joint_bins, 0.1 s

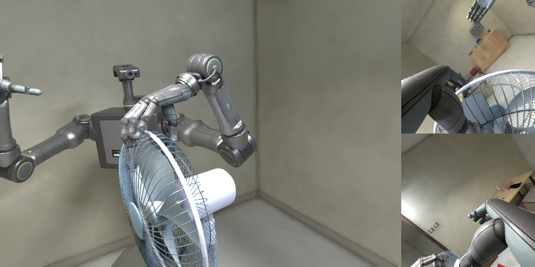R joints 79 15 96 48 -80 90, 705 49 1405, 6 98 -16, 100 -5 4, 114, tips 18 -13 147, 25 124 148, 5 125 149, -15 125 145, -33 123 122. L joints 66 63 87 85 -94 -18, 685 422 1267, 37 -8 -93, -64 70 -32, 86, tips 18 -6 148, 25 -105 150, 4 -114 150, -15 -104 145, -33 -106 130. Torso joints 627. Camera 1268 730 1460, -92 -28 -26, -27 96 -7

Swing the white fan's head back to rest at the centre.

128 128 128 128 128 128 255 128 128 128 128 128 128 128 128 128 128 128 128 128 128 128 127 128 129 126 129 130 158 128 128 128 128 128 128 128 128 128 128 128 128 128 128 128 128
